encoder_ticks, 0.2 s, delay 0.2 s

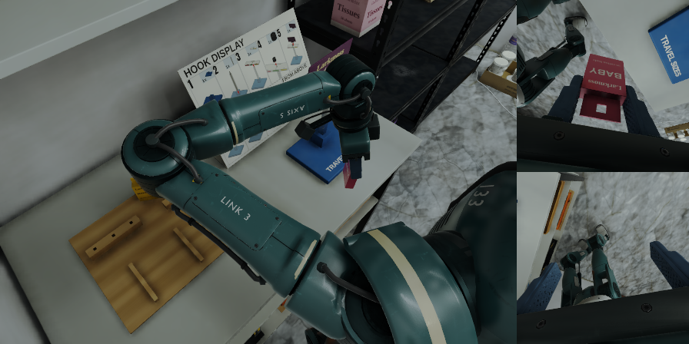R joints 149 73 -118 112 -61 111 -118, 331 -351 371, -3 2 -100, -37 -93 -1, 110. L joints 101 42 -90 124 -72 79 -28, 332 76 235, -9 -24 -97, 94 -34 0, 49. Torso joints 452. Base. Camera 3 365 756, 56 -15 -81, -28 -96 -2
3743,2880,707,3325,1351,3315,708,110,3194,2520,1030,3456,1227,2947,1731,49,452,0,0,2048

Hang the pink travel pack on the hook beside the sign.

3743,2880,707,3326,1351,3314,708,110,3210,2346,1055,3328,1285,2979,1585,46,452,0,0,2048
